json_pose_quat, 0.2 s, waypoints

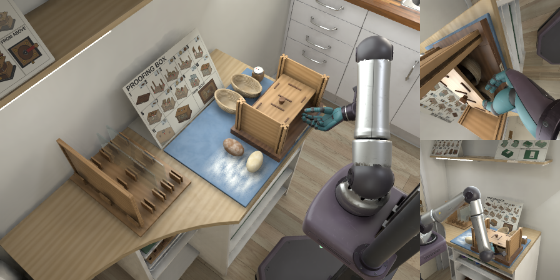R 391 -263 114, 82 57 10, 11 1 -99, 24, tips 15 27 125, 23 66 125, 7 66 125, -10 41 66, -21 39 59. Base. Camera 37 675 1283, 39 -42 -82, -74 -67 -1
{"arm": {"position": [0.391, -0.263, 0.114], "rotation": [0.647, -0.604, 0.293, -0.362], "gripper": 0.024, "thumb": [0.015, 0.027, 0.125], "index": [0.023, 0.066, 0.125], "middle": [0.007, 0.066, 0.125], "ring": [-0.010, 0.041, 0.066], "little": [-0.021, 0.039, 0.059]}, "base": [0.000, 0.000, 0.000]}

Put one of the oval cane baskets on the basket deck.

{"arm": {"position": [0.380, -0.276, 0.129], "rotation": [0.660, -0.567, 0.313, -0.381], "gripper": 0.019, "thumb": [0.016, 0.033, 0.124], "index": [0.023, 0.065, 0.125], "middle": [0.007, 0.064, 0.125], "ring": [-0.010, 0.041, 0.065]}}
